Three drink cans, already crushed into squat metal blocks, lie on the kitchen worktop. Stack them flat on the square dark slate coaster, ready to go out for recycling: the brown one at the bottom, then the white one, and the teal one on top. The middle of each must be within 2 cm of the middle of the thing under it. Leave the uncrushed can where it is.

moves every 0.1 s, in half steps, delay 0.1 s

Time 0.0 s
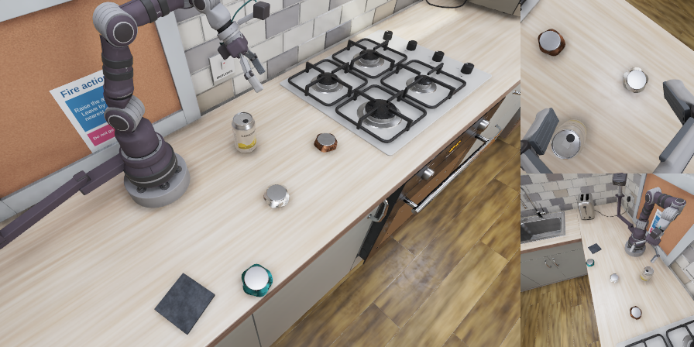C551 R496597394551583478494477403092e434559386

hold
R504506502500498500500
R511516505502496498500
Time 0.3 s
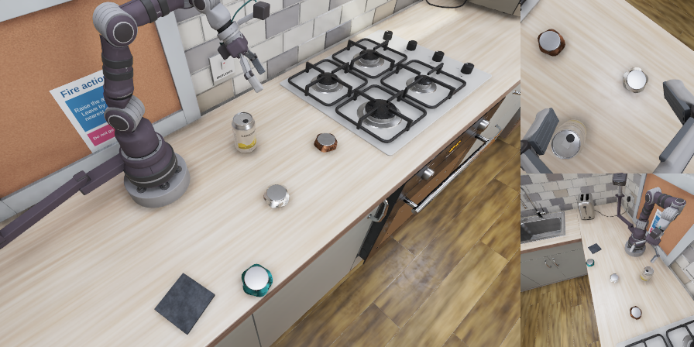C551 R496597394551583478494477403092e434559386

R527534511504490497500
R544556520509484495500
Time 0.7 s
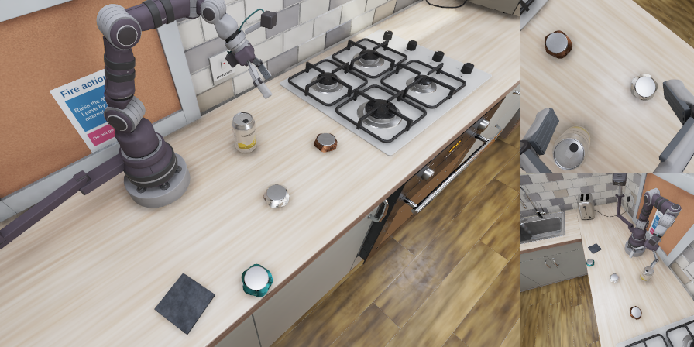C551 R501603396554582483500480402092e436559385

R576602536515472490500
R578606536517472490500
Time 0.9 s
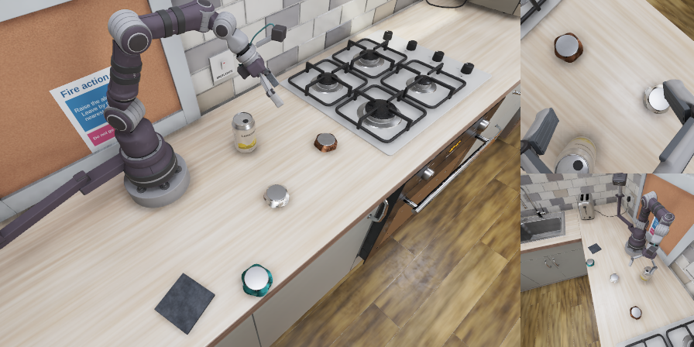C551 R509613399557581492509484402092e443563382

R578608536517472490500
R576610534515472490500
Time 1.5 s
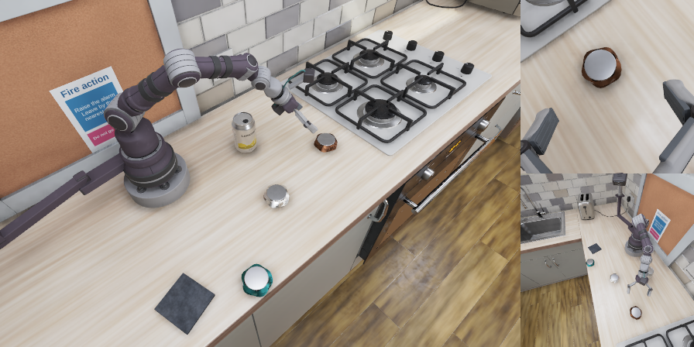C551 R527640408562577517530496405092e462582380

R550578520509482495500
R536556515506486497500
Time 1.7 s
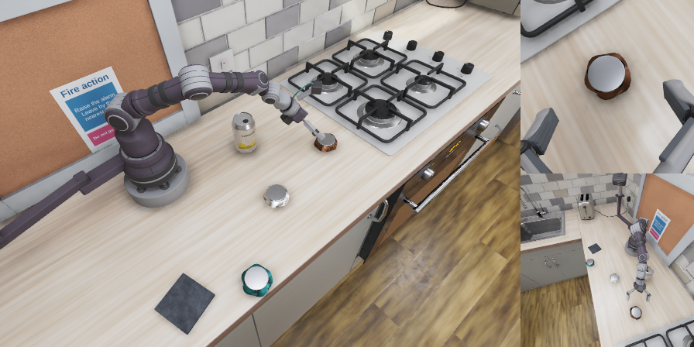C551 R532647410562575523536499407092e465589380

R521534507504492497500
R512516503
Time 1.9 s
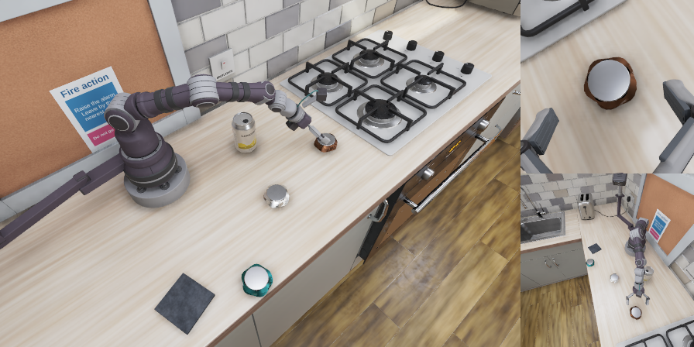C551 R534651410561575525538500408092e467593381

hold
R502502500
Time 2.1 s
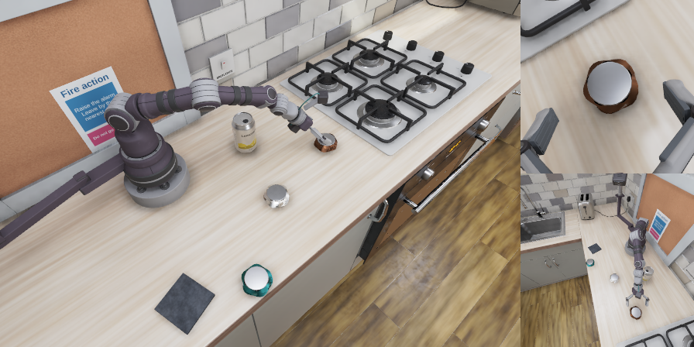C551 R535651411562574526539500408092e467594381

hold
hold
R506510503
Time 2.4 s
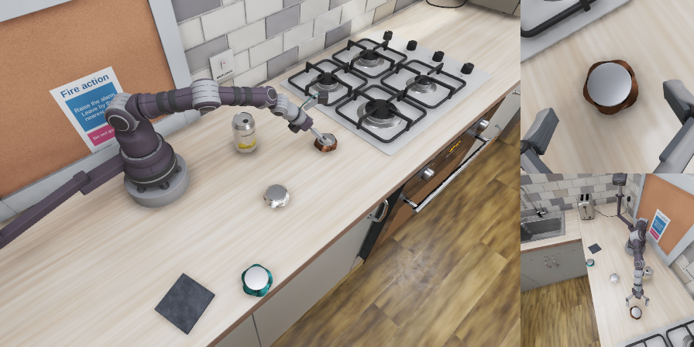C551 R535651411562574526539500408092e467595381

R511520505
R521536509
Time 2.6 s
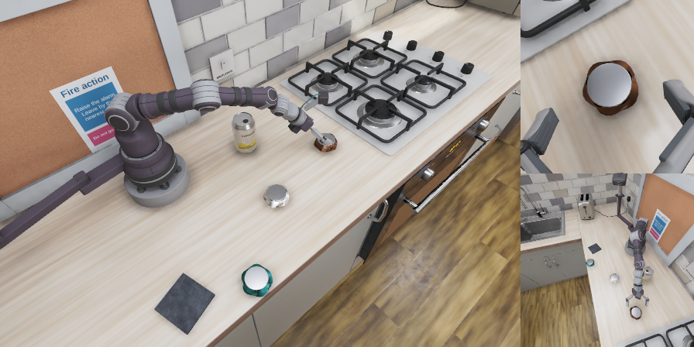C551 R535653411562574526539500408092e467596382

R527548511
R525550511
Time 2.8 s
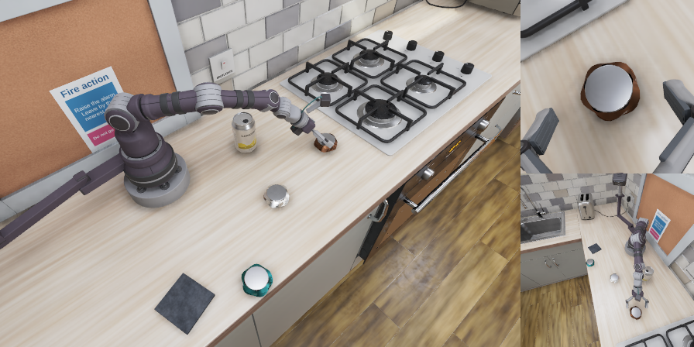C551 R537655411562574526539500408092e468598383

R519546508500500500460
R514536504500502500460
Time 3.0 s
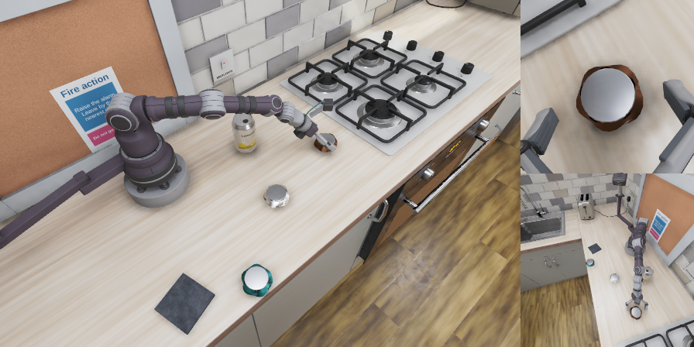C551 R539660413562574526539500408092e468608389

R508524503498500500460
R502512502498500500460
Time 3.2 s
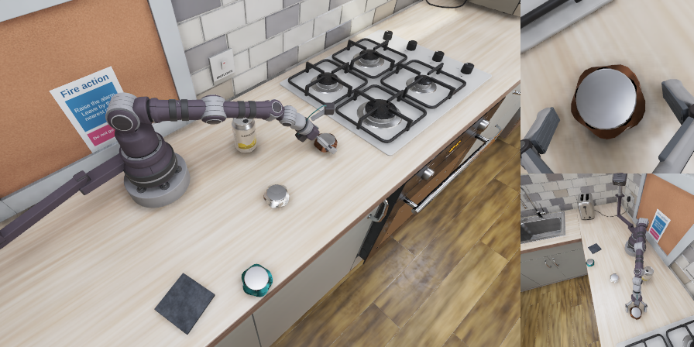C551 R540663413562574526538500408085e466614392

R502502502498498500460
R502500502500500500460
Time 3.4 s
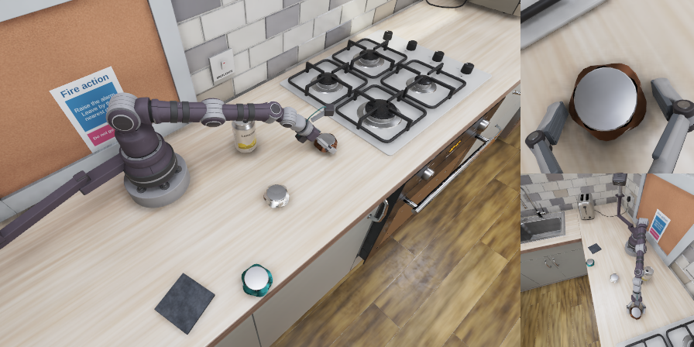C551 R540663413562574526539500408068e466616393

R502500500500500500460
R500500500500500500490
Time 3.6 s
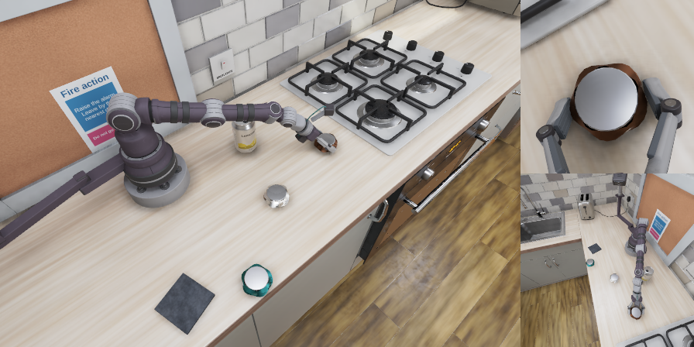C551 R540663413562574526539500408065e466616393

R500500500500500500490
R500500500500500500490
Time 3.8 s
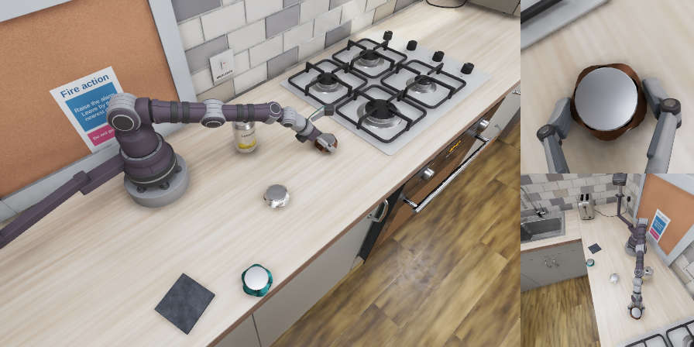C551 R540663413562574526539500408064e466616393

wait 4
R501494488502506500500e508472485
R493480489e516440466
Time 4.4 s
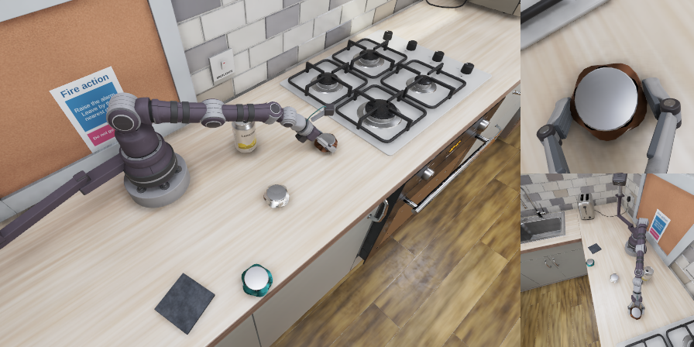C551 R540663413562574526539500408064e466616393

R480464481500506500500
R466452478498506500500
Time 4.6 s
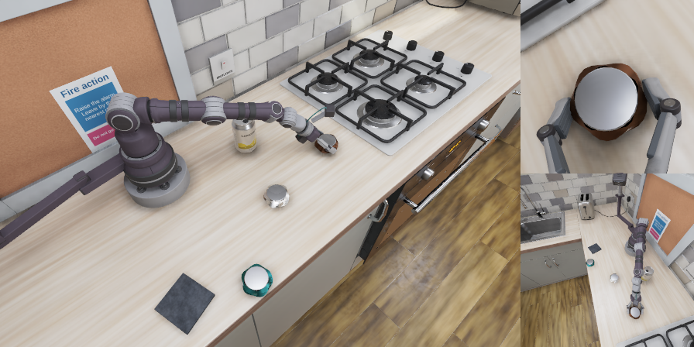C551 R540661411562574524535501406064e468608388

R455448460498510500500
R439454436498516500500
